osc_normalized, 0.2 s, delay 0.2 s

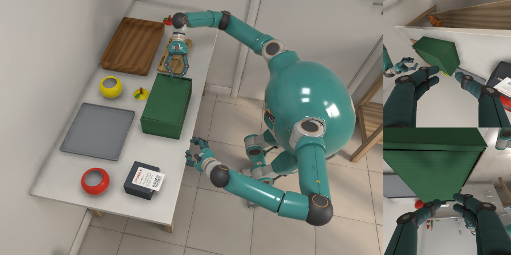R 559 -182 971, 12 69 -71, -98 19 2, 22, tips 0 -20 146, 12 19 147, -12 19 147. L 524 203 953, 31 -79 -52, 56 60 -57, 30, tips 0 24 146, 12 -23 146, -12 -23 147. Base. Camera 613 795 1968, -8 -56 -82, -100 9 3

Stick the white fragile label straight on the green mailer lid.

[0.082, -0.056, 0.001, -0.027, 0.004, -0.047, 0.66, 0.000, 0.000, 0.000, 0.000, 0.000, 0.000, 0.000, 0.000, 0.000, 0.044, 0.068, -0.020, -0.095, 0.114, 0.175, 0.53, 0.000, 0.000, 0.000, 0.000, 0.000, 0.000, 0.000, 0.000, 0.000, 0.000, 0.000, 0.000]
